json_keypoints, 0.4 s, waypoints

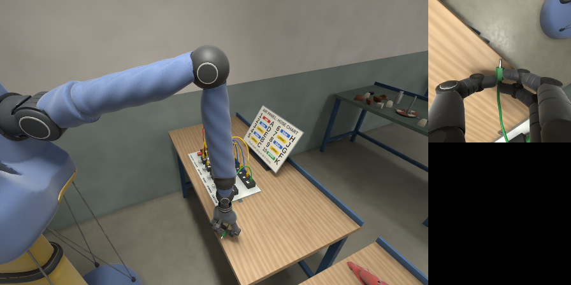R 39 -835 896, -1 0 -100, 50 87 -1, 4, tips 0 -15 158, 15 14 160, -15 8 161. Base. Camera -569 -799 1847, 82 0 -57, -1 -100 -2
{"arm": {"points": [40.6, -834.7, 1016.3, 33.2, -845.6, 896.5, 45.1, -824.9, 896.2], "thumb": [0.0, -15.4, 158.2], "index": [15.2, 13.6, 160.4], "middle": [-15.2, 8.5, 160.7]}, "base": [0.0, 0.0, 0.000]}

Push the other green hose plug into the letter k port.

{"arm": {"points": [49.1, -757.6, 978.1, 41.0, -764.6, 858.2, 55.6, -750.8, 858.1], "thumb": [0.0, -7.5, 154.0], "index": [15.2, 5.5, 156.2], "middle": [-15.2, 0.1, 155.7]}, "base": [0.1, -0.1, 0.000]}
